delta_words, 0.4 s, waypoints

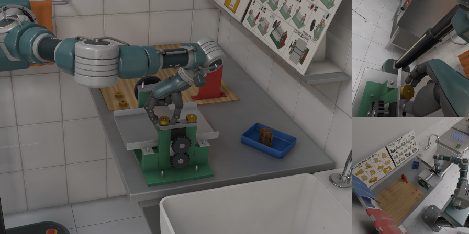R 7 710 1185, 0 100 1, -100 0 5, 33, tips 15 22 125, 23 70 125, 6 71 125, -10 40 66, -21 39 60. Base. Camera 1739, 3 51 86, 100 -6 0

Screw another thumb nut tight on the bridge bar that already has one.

R down 1 tipnear 1 ccw 27 close 1t500500500m500500499r500500500l501500500 B500500500
